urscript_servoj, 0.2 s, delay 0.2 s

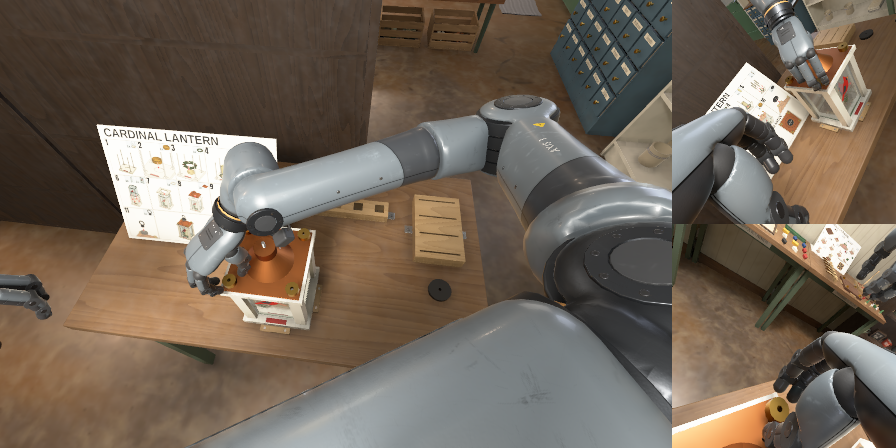R joints 58 46 -73 123 76 -52 -16, 390 63 1075, 0 -1 -100, -17 99 -1, 31, tips 17 23 124, 26 70 125, 6 70 125, -13 40 66. L joints 93 124 -121 120 -47 45 104, 385 328 1168, 0 1 -100, -50 87 1, 45, tips 17 -16 123, 26 -77 125, 6 -77 125, -13 -40 66. Torso joints 853. Base. Head -23 57. Camera 114 -28 1594, 50 -21 -84, -39 -92 0
servoj([1.0065, 0.7974, -1.2827, 2.1395, 1.3319, -0.9093, -0.2851]) # right
rq_move(173) # right
set_thumb([0.017, 0.023, 0.124]) # right
set_index([0.026, 0.070, 0.125]) # right
set_middle([0.006, 0.070, 0.125]) # right
set_ring([-0.013, 0.040, 0.066]) # right
servoj([1.6316, 2.1602, -2.1183, 2.0955, -0.8153, 0.7934, 1.8191]) # left
rq_move(137) # left
set_thumb([0.017, -0.016, 0.123]) # left
set_index([0.026, -0.077, 0.125]) # left
set_middle([0.006, -0.077, 0.125]) # left
set_ring([-0.013, -0.040, 0.066]) # left
set_torso([0.853])
set_base([0.000, 0.000, 0.0000])
set_head([-0.4014, 1.0008])

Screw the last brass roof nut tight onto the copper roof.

servoj([1.1474, 0.5704, -1.2300, 1.7917, 1.8665, -1.3291, -1.2504]) # right
rq_move(172) # right
set_ring([-0.013, 0.040, 0.067]) # right
servoj([1.6314, 2.1601, -2.1187, 2.0949, -0.8141, 0.7939, 1.8178]) # left
set_index([0.027, -0.077, 0.125]) # left
set_base([0.000, 0.000, -0.0001])
